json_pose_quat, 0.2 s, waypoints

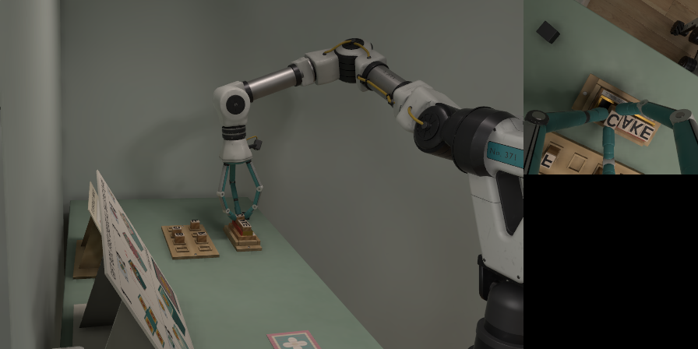R 355 -571 861, -12 5 -99, 15 99 3, 16, tips 0 -10 197, 15 5 199, -16 6 198. Base. Camera 911 639 1331, -43 -86 -26, -90 43 8
{"arm": {"position": [0.355, -0.571, 0.861], "rotation": [0.063, -0.075, -0.995, -0.020], "gripper": 0.016, "thumb": [0.000, -0.010, 0.197], "index": [0.015, 0.005, 0.199], "middle": [-0.016, 0.006, 0.198]}, "base": [0.000, 0.000, 0.000]}

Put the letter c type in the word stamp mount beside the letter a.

{"arm": {"position": [0.354, -0.570, 0.857], "rotation": [0.020, -0.074, -0.997, -0.017], "gripper": 0.001, "index": [0.005, 0.004, 0.196], "middle": [-0.006, 0.004, 0.195]}}
